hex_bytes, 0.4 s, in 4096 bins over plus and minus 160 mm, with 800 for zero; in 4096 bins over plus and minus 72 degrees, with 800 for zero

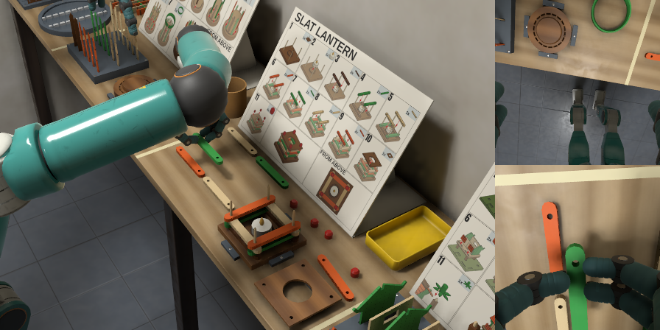R -101 900 1164, 1 100 0, 85 0 53, 10, tips 0 -15 129, 12 12 131, -12 12 131. L -284 690 1328, 0 100 0, 63 0 -77, 126, tips 0 75 145, 12 -74 147, -12 -74 147. Base. Camera 953, 0 64 77, 100 0 0

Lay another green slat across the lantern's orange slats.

34372B5F5800800800FFF800800800800800800800800800800800800800800800000800800800800800800800800800800800800
